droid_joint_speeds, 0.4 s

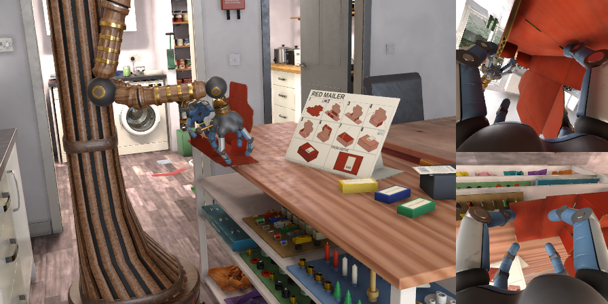R joints 2 -22 13 117 22 -84 -64, 422 -283 51, 26 24 -93, 59 72 35, 96, tips 0 -58 179, 58 0 179, 0 58 179, -57 0 179. L joints -3 -26 9 104 72 -71 -113, 415 56 95, 34 -85 -40, 17 48 -86, 169, tips 0 92 179, 98 0 178, 0 -97 179, -97 0 179. Torso joints 630. Base. Camera -42 -2086 512, 23 94 -24, 97 -25 -5

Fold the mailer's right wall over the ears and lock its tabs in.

[0.11, -0.57, -0.18, 0.15, -0.16, 1.12, -0.17, 0.46, 0.000, 0.000, 0.000, 0.000, 0.000, 0.000, 0.000, 0.000, 0.000, 0.000, 0.000, 0.000, 0.00, 0.00, 0.00, 0.00, 0.00, 0.00, 0.00, 0.00, 0.000, 0.000, 0.000, 0.000, 0.000, 0.000, 0.000, 0.000, 0.000, 0.000, 0.000, 0.000, 0.001, 0.000, 0.000, 0.000]
